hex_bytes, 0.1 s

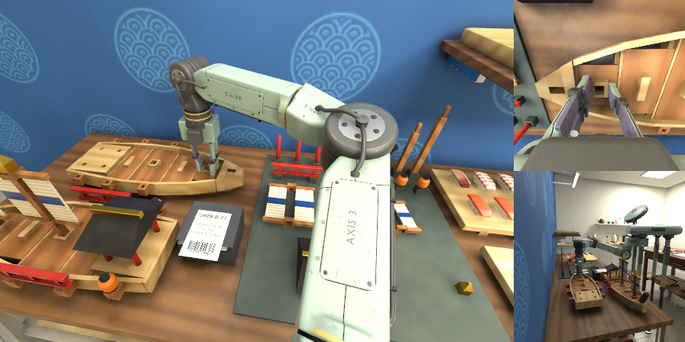R -138 424 524, 0 100 0, -99 0 16, 27. Base. Head 29 40. Camera 498, 0 64 76, 100 0 0

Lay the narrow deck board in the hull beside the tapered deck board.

800800800800800800AD7800800800800800
